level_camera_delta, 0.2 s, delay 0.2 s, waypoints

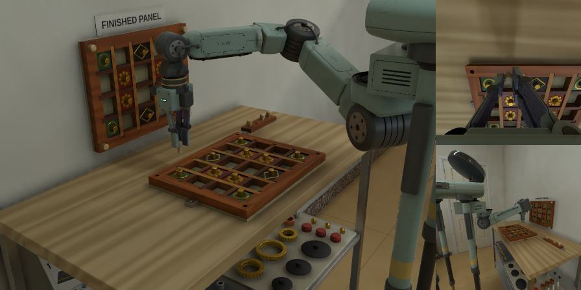R -117 453 1156, 1 100 1, 62 -1 79, 16. Base. Camera 548, -1 38 93, 100 3 0

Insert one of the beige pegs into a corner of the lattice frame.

R451511428499500501485 B500500500
